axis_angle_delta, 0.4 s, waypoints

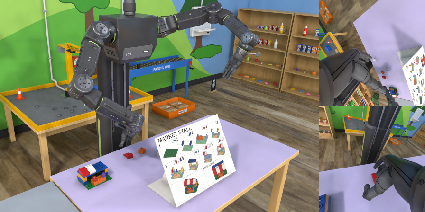R 252 -213 112, -24 -33 -91, -74 67 -5, 34, tips 13 7 93, 12 71 93, 6 37 62, -8 33 55, -18 32 50. L 497 310 442, 2 -80 -60, 53 -50 69, 81, tips 13 10 103, 18 -89 104, 3 -90 105, -11 -90 102, -24 -88 86. Base. Camera 1355 -1003 865, -67 64 -37, 68 73 3

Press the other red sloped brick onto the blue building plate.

right position: -1.8 4.6 -0.9; rotation: -0.01 0.04 1.00 28.3; gripper: 3.5; thumb: -0.1 -0.1 0.0; middle: 0.0 0.0 -0.1; ring: 0.0 0.0 0.0; little: 0.1 0.0 0.0
left position: 0.0 0.0 0.0; index: 0.0 0.0 0.0; middle: 0.0 0.0 0.0
